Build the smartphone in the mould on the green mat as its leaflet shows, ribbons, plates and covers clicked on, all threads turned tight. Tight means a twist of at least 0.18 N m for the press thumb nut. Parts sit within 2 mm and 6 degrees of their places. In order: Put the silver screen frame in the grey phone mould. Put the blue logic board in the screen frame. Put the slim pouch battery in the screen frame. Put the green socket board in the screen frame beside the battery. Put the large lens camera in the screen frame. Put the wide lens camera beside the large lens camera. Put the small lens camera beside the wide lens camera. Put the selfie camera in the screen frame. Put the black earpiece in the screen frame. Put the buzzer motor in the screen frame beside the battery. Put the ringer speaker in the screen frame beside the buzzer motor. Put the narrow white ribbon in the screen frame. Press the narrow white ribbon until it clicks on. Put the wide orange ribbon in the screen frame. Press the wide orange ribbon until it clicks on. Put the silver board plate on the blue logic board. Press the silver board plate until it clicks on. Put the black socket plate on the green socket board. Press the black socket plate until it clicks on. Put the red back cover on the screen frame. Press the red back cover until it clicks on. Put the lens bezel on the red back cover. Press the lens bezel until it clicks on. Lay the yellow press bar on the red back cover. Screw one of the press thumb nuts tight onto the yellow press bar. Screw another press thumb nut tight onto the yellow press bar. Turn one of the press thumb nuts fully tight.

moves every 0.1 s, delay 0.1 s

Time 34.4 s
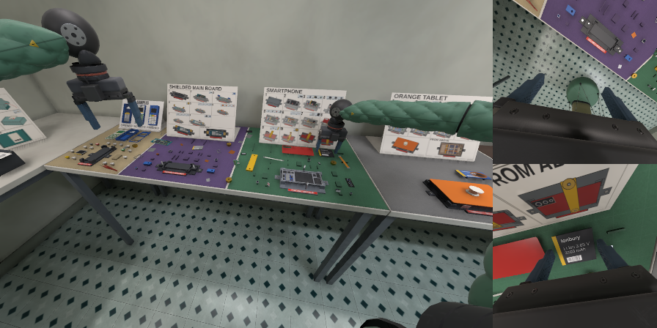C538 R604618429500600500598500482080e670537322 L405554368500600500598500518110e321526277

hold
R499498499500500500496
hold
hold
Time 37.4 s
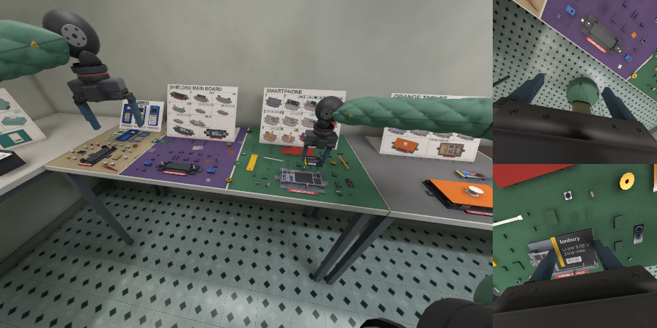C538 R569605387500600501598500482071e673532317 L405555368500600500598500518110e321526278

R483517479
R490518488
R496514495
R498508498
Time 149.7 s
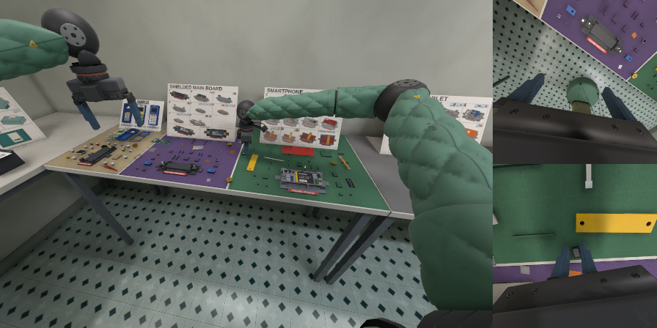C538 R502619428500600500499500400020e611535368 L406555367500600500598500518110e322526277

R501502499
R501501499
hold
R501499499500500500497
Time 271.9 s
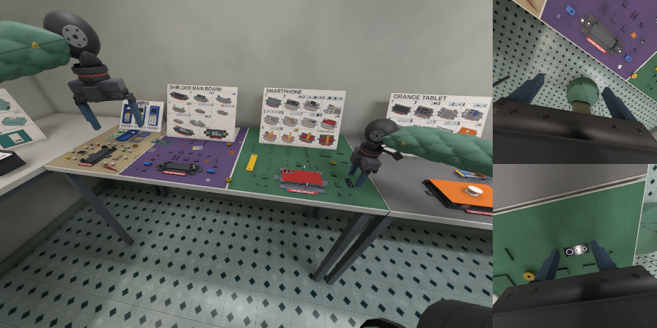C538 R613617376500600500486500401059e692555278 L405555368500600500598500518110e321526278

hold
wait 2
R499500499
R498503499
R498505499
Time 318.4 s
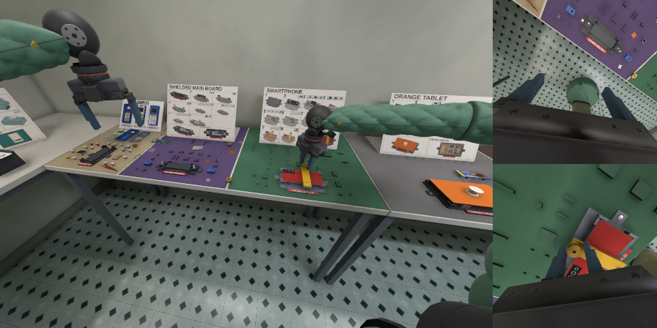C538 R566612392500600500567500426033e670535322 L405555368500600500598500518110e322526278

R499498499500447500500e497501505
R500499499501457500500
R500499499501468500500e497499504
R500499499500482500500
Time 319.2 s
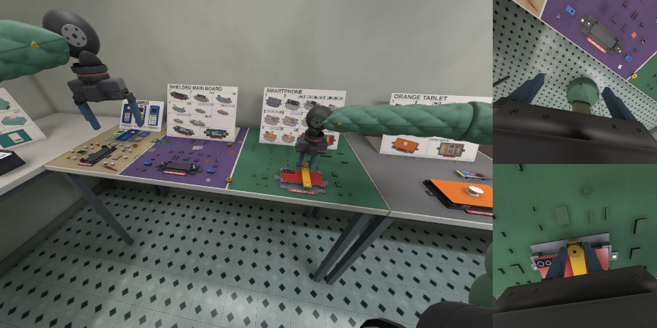C538 R566612392499600500599501488025e670535322 L405555368500600500598500518110e322526278

hold
hold
R500498499500513500500
R500498499500526500500
R500498499500539500500e496498505
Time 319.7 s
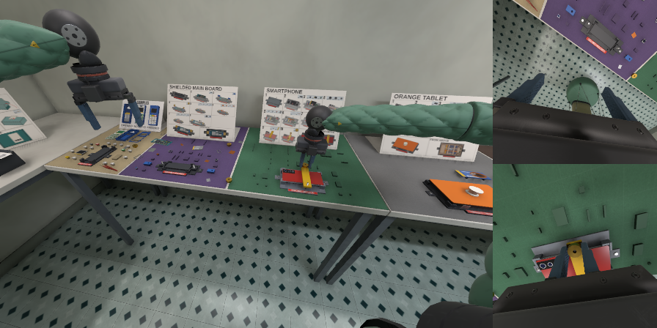C538 R566612392499600500595501470025e670536322 L405555368500600500598500518110e322526278

R500498499500550500500
R500498499500555500500e496497505
R500498499500555500500
R500498499500555500500e495498506
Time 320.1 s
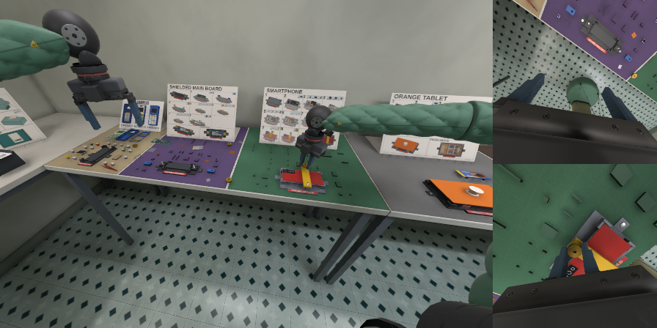C538 R566612392500600500547501412025e670535322 L405554368500600500598500518110e322526278

R501498499500555500500
R501498499500555500500e497497504
R501498499500556500500
R500498498500555500500e496498505
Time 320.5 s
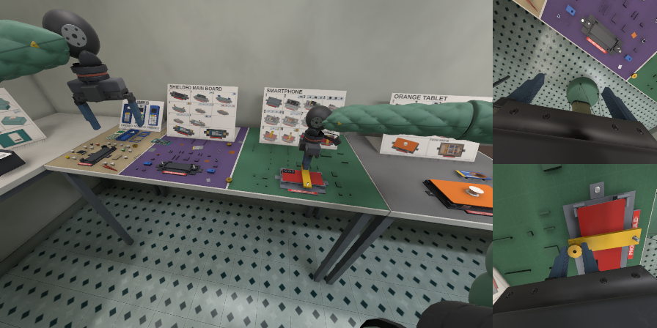C538 R566612392500600501468500405025e670534322 L405555368500600500598500518110e322526278

R500498498500556500500
R500498498499554500500e495497506
R500498498499555500500
R500498498500556500500e494496506
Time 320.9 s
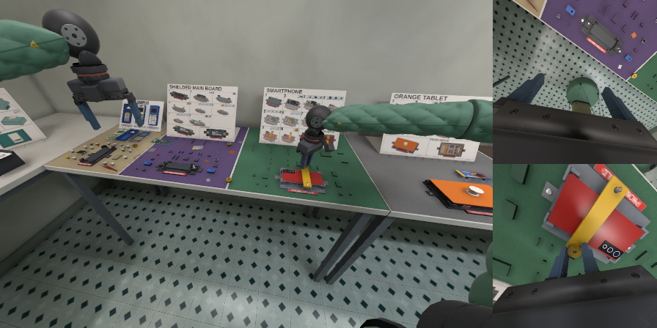C538 R566612392500600500409500459025e669534322 L405555368500600500598500518110e322526277

R500498498500556500500
R500498498500556500500e496497505
R500498498499555500500
R500498498499555500500e495497506
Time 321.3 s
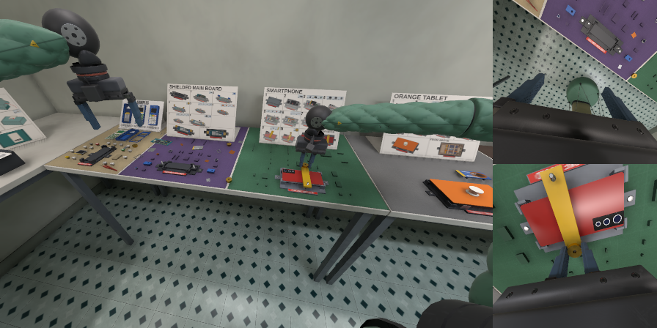C538 R566612392500600500408500540025e669533322 L405555368500600500598500518110e321526277

R500498498500555500500
R500498498500555500500e497497504
R500498498500554500500
R500498498500553500500e496498505
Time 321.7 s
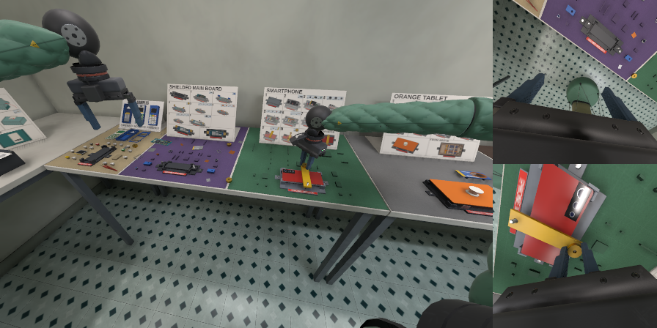C538 R566612392500600500467500594025e669532322 L405555368500600500598500518110e322526277

R500498498500544501500
R500498499500532500500
R500498499500517500500e496497505
R500498499500505500500
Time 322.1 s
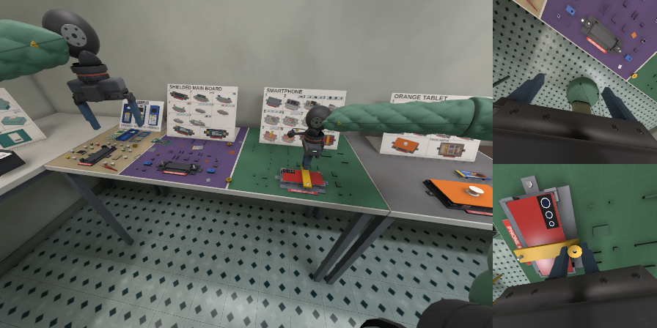C538 R566612392500600500516500599025e669531322 L405554368500600500598500518110e321526278

hold
hold
R500498499500500500510
R500498499500500500508
hold
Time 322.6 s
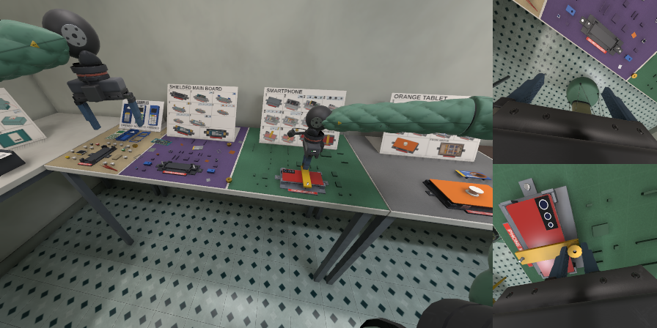C538 R566612392500600500517500599035e669531322 L405554368500600500598500518110e322526278

hold
R499499499500493500500
R499499499500482500500
R500499499500469500500
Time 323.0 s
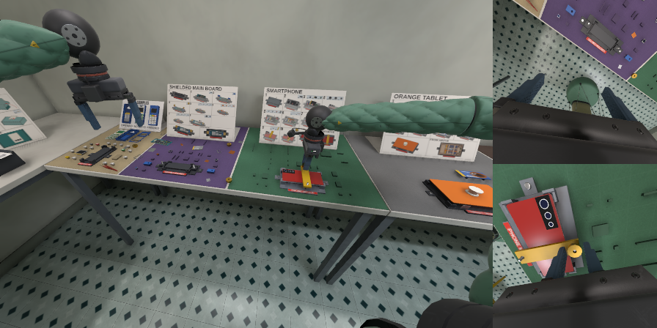C538 R566612392500600500509500600033e669531322 L405554368500600500598500518110e322526278

R500498498500456500500e496500505
R500499498500448500500
R500498499500445500500e497501505
R500499499500445500500
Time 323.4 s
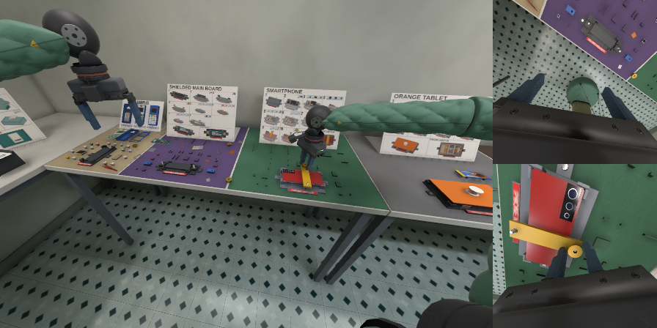C538 R566612392500600500445500584033e669532322 L405554368500600500598500518110e322526278

R500498499501444500500e496500505
R500499499501446500500
R500498499501445500500
R500499499500446500500e495500506
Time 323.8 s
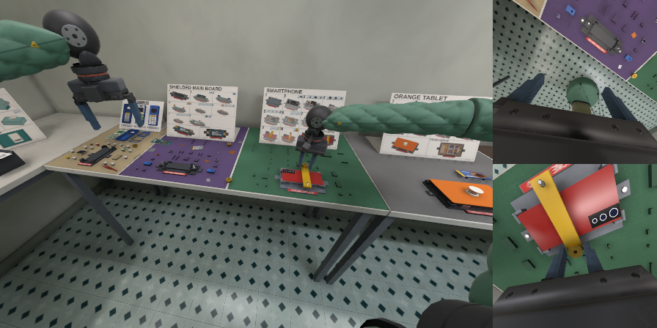C538 R566612392500600500401500517033e669533322 L405555368500600500598500518110e322526278

R500498499500444500500
R499498499501445500500
R500499499501445500500e496500505
R500499499500445499500
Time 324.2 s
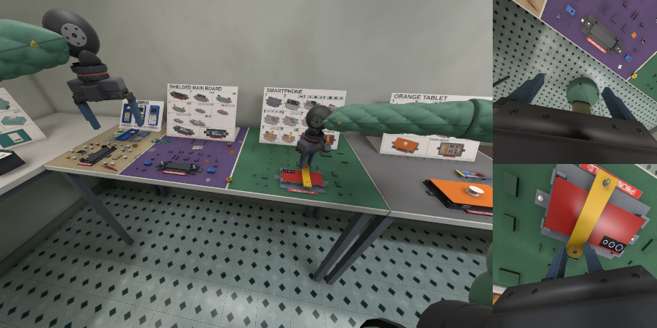C538 R566612392499600500421500439033e669533322 L405554368500600500598500518110e322526278

R500498499500445499500
R500498499500444500500e497503505
R500498499500444501500
R499498499500446500500e497501505
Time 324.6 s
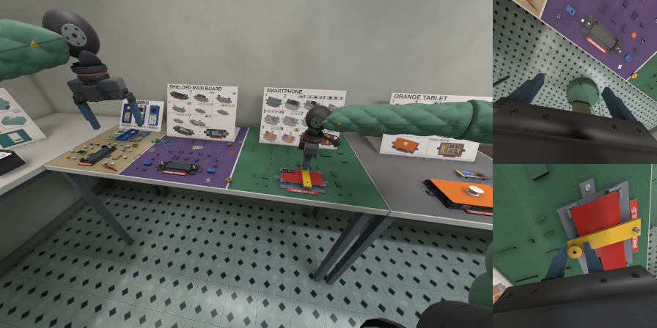C538 R566612392500600500492500400033e670535322 L405555368500600500598500518110e322526278

R500499499500446500500
R499498499500444500500e497501505
R500499499500445500500
R499498499501446500500e496499505
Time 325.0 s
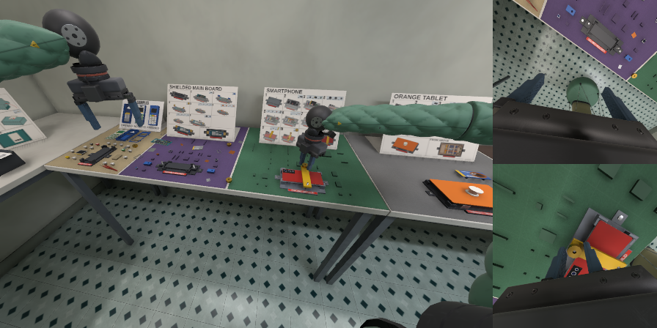C538 R566612392500600500567500426033e670536322 L405555368500600500598500518110e322526278

R500499499501452500500
R500498499500461500500
R500499499500474500500
R499499499500489500500
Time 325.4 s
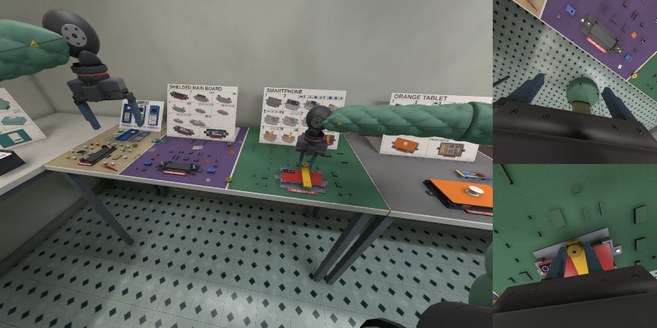C538 R566612392500600500597500477033e670536322 L405554368500600500598500518110e322526278

R500499499500498500489
R500498499
hold
hold
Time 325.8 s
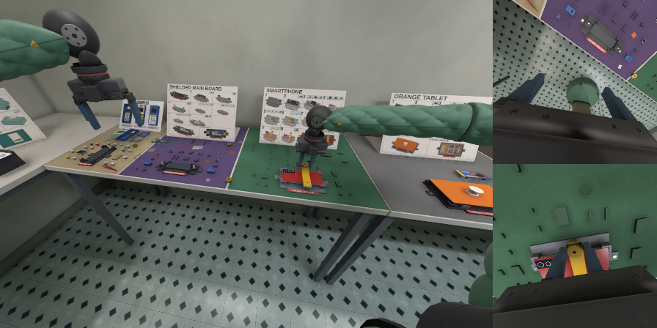C538 R566612392499600500599501487029e670536322 L405554368500600500598500518110e322526278

hold
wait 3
R500498499500512500500e496496505
R500498499500525500500
R500498499500539500500
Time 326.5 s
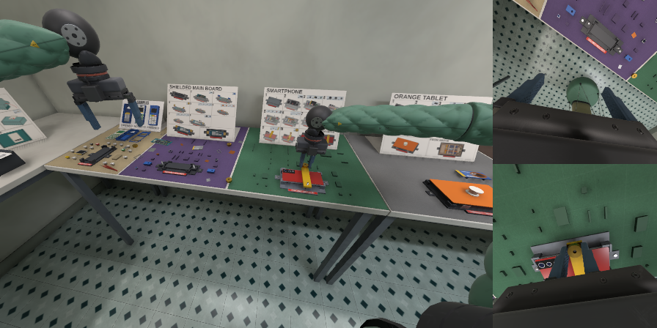C538 R566612392499600500598501480025e670536322 L405555368500600500598500518110e322526278

R500498499500549500500e496498505
R500498499500554500500
R500498499500554500500e496498505
R500498499500554500500
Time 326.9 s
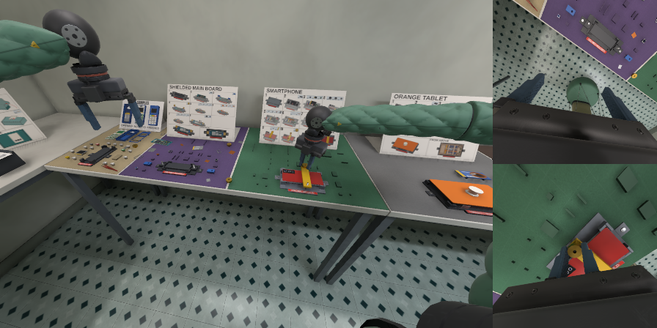C538 R566612392500600500556501417025e670535322 L405555368500600500598500518110e322526278

R500498499500555500500e496497505
R500498499500555500500
R500498499500555500500e496497505
R500498498500555500500
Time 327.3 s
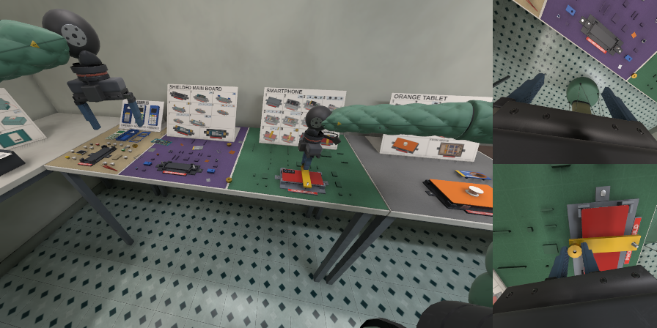C538 R566612392500600501477500403025e669534322 L405554368500600500598500518110e322526278

R500498498499555500500e496497505
R500498498499556500500
R500498498500556500500e496497505
R500498498500555500500
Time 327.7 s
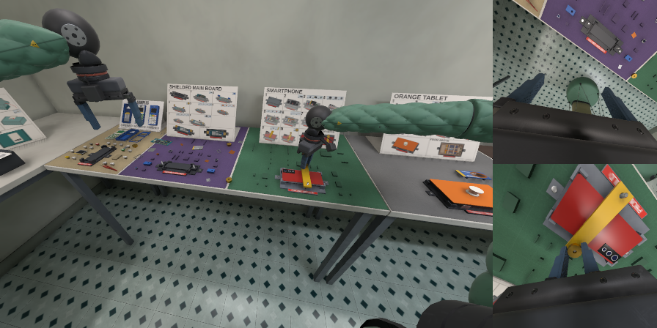C538 R566612392500600500419500441025e669533322 L405554368500600500598500518110e322526277

R500498498500554500500e496497505
R500498498500555500500
R500498498499556500500e496497505
R500498498499555500500
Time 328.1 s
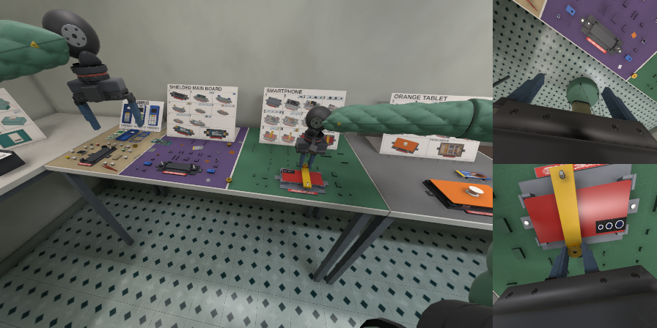C538 R566612392500600501404500529025e669533322 L405555368500600500598500518110e322526277

R500498498500555500500e496498505
R500498498500556500500
R500498498500556500500e496497505
R500498498500554500500
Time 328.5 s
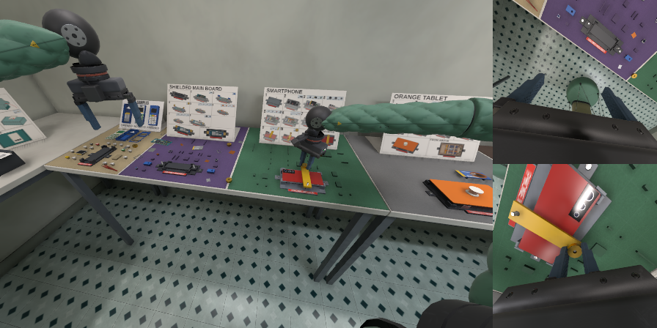C538 R566612392500600501457500590025e669532322 L405555368500600500598500518110e322526277

R500498499500543500500e496497505
R500498499500532501500
R500498499500518500500
hold
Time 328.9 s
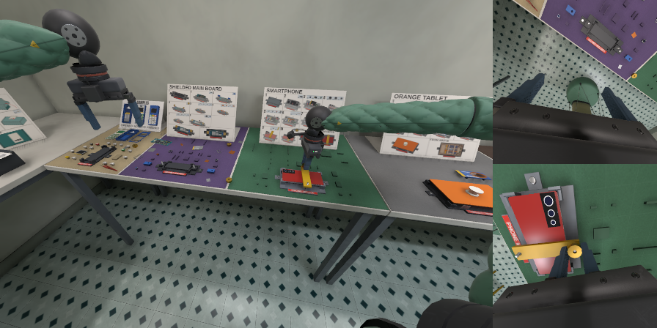C538 R566612392500600501510499599025e669531322 L405555368500600500598500518110e322526277

R500498499500501500500
hold
R500498498500500500511
hold
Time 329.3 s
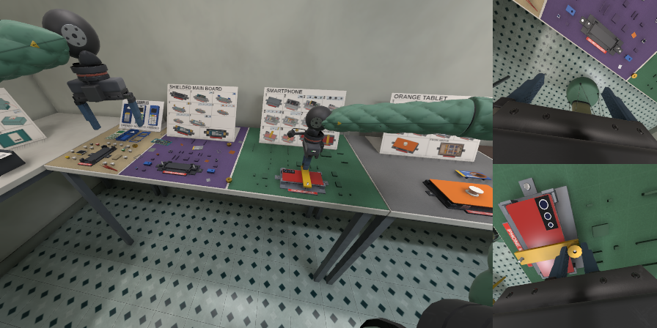C538 R566612392500600501516500599025e669531322 L405555368500600500598500518110e322526278

hold
hold
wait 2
R500497500
R500495499
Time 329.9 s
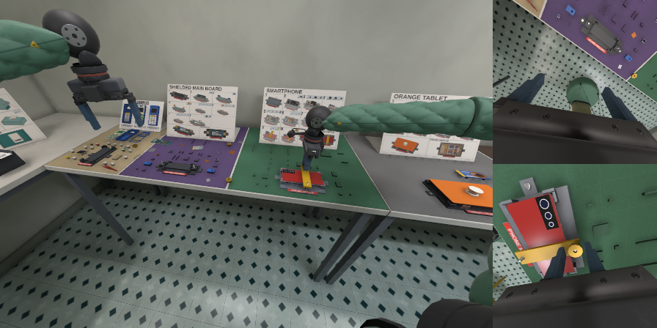C538 R566612392500600500516500599036e669531322 L405555368500600500598500518110e322526278

R499492499
R498489499500499500500
R493486498500494500500
R486486496500488500500e488489512
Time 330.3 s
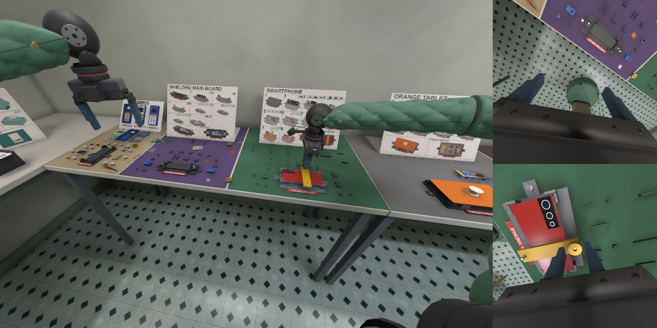C538 R565609392500600500514500599036e669530323 L405554368500600500598500518110e321526278

R475488494500479500500
R464491491500471500500
R454495489500463500500
R447497488500457500500e463489537
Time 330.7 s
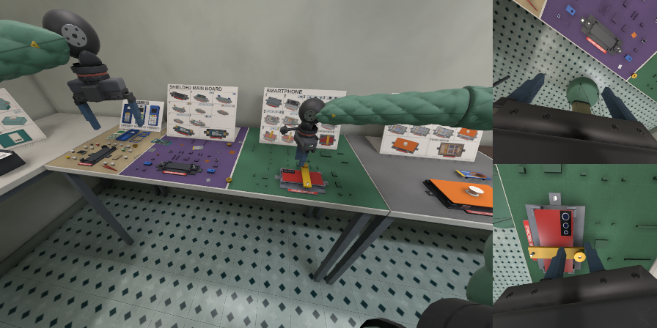C538 R553605390500600500479500598036e661526331 L405554368500600500598500518110e322526278

R443498488500453500500e458488539
R444498488500454500500e457493538
R444499487500453500500e455495537
R445498487500453501500e453496535
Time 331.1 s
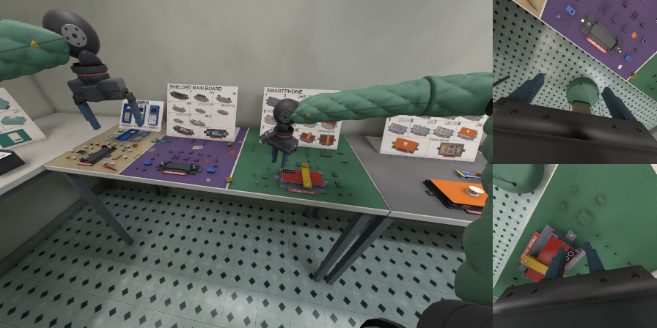C538 R529605384500600500422500562036e644521346 L405555368500600500598500518110e322526277

R444498487500452501500e451498534
R444499488501453501500e451500532
R447500489501456501500e451503529
R450502488500457500500e452506527
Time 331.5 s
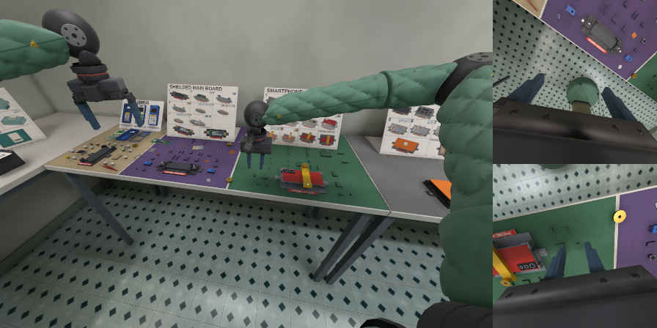C538 R505605379500600500400500496036e623519359 L406555368500600500598500518110e322526277

R458507490500464500500e458510523
R467513492500472501500e465513519
R480516495500482501500e477513513
R489516497500489501500
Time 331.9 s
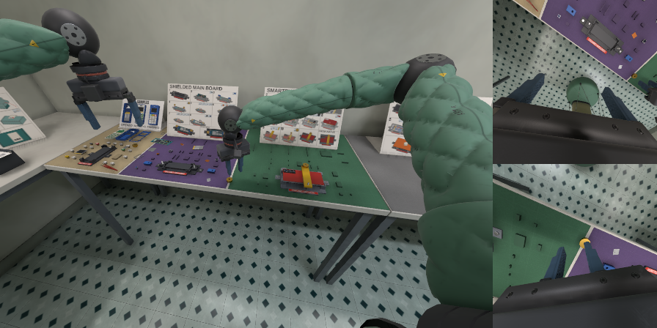C538 R489608376500600500412500452036e611521365 L406555368500600500598500518110e323526277

R496513498
R500508499
R501504499500500500500
hold
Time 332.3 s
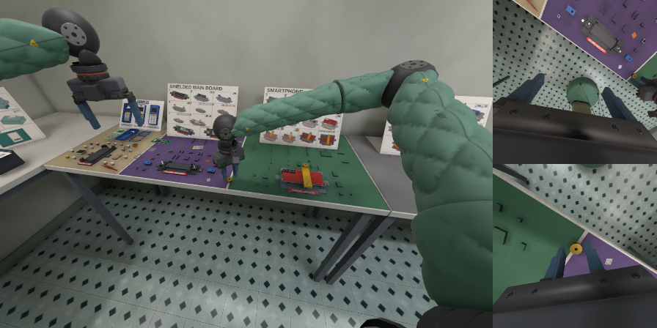C538 R486614375500600500418500443036e607525367 L406554368500600500598500518110e322526277

hold
hold
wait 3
R502499499
hold
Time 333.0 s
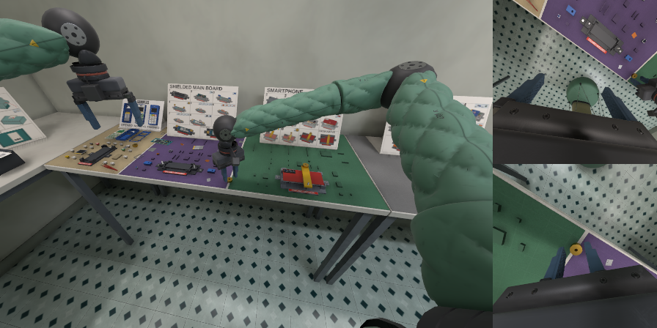C538 R486614375500600500418500443036e607525367 L406554368500600500598500518110e322526277

hold
hold
R500499501500495500500
R499499502500489500500
